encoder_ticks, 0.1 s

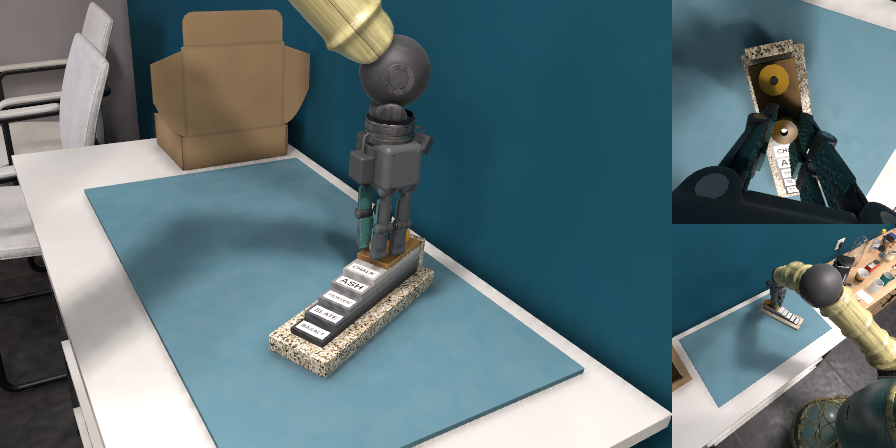R joints 130 -5 -40 105 48 -45 154, 672 -510 113, 0 -1 -100, -60 -80 1, 25. Torso joints 598. Base. Camera -57 -766 515, 82 37 -45, 43 -90 5
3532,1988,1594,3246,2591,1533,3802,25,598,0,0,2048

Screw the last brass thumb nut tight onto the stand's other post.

3538,1994,1603,3246,2579,1540,3766,15,598,0,0,2048
